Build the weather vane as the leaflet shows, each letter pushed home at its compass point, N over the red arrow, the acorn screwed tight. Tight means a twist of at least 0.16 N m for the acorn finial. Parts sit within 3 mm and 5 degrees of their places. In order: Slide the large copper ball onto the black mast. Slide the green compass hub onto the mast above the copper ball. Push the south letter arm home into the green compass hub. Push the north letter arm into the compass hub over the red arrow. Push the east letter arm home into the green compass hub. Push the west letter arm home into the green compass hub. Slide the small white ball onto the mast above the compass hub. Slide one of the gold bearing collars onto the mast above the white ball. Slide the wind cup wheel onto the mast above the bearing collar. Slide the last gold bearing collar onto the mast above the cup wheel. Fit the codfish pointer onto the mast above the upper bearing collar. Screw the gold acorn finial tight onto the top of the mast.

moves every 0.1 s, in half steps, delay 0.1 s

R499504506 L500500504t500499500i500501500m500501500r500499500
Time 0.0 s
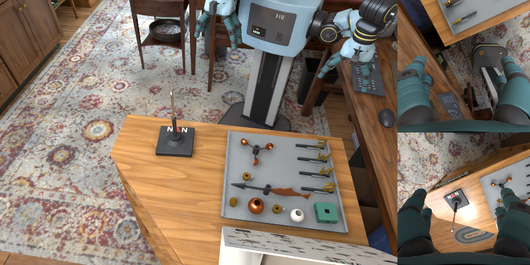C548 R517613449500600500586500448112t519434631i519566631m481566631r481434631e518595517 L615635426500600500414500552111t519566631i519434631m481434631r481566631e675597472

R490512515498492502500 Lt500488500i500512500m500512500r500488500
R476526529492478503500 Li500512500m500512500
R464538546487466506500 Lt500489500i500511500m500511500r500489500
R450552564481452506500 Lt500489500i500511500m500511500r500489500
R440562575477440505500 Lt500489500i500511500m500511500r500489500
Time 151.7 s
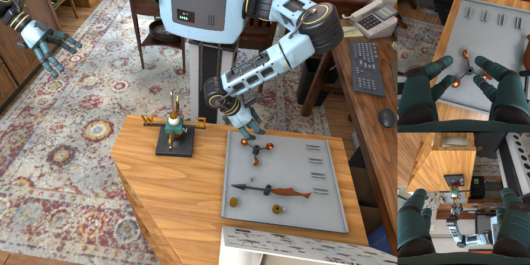C548 R396629441564576491513500599112t519434631i519566631m481566631r481434631e381593520 L551672404564576510515500401033t519525631i519476631m481475631r481525631e578588413

hold
L504504500500498500500
hold
L502502500
hold
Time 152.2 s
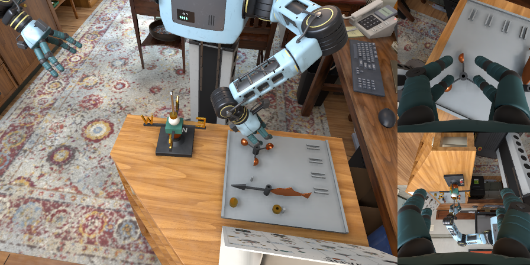C548 R396629442564576491513500599112t519434631i519566631m481566631r481434631e381593520 L554673402562577516525500403033t519525631i519476631m481475631r481525631e580589413

L502510502
L504528502e506522499
L505546505e504536497
L509556505e506544497
L509556505e502544496
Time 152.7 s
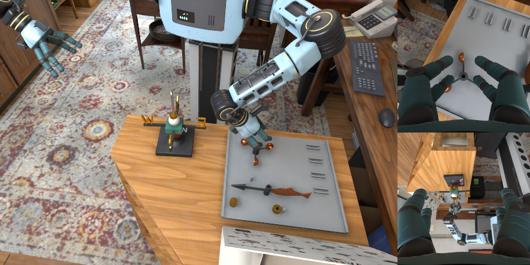C548 R396629442564576491513500599112t519434631i519566631m481566631r481434631e381593520 L554677402562577517525500403033t519525631i519476631m481475631r481525631e580594412

L507552505e502542498
R502502502 L505544505
L506538503
L504526502
L504516502
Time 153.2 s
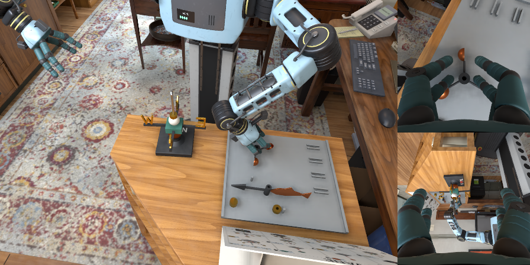C548 R396629441564576491513500599112t519434631i519566631m481566631r481434631e381593520 L555686402562576517526500403033t519525631i519476631m481475631r481525631e581600412

hold
hold
hold
Lm500508500r500492500
Lm500509500r500491500
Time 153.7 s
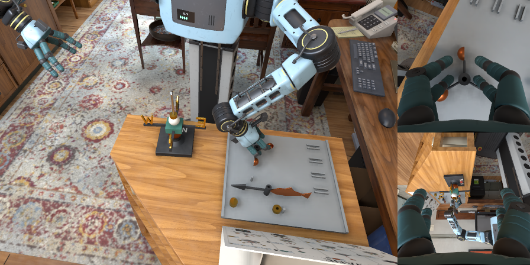C548 R396629441564576491513500599112t519434631i519566631m481566631r481434631e381593520 L556688403562577517525500403033t519525631i519476631m481476631r481524631e580601412

Lm500509500r500491500
Lm500510499r500491499
Lm500510499r500490499
Lm500511498
Lr500489498
L502504500
